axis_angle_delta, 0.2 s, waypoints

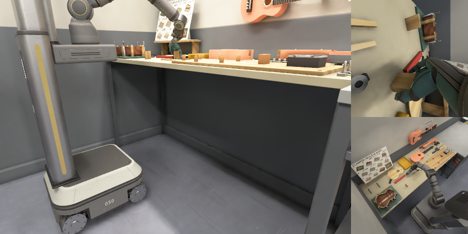R 591 -60 832, 49 6 -87, -13 99 0, 36, tips 13 6 105, 13 73 105, 5 36 62. Base. Camera -268 -1127 877, 59 74 -32, 78 -62 -1

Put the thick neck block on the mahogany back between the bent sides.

position: 0.0 -0.1 -0.1; gripper: 3.0; thumb: 0.0 0.4 0.0; index: 0.0 -0.5 0.0; middle: 0.0 0.0 0.0
base: 0.0 0.0 0.0
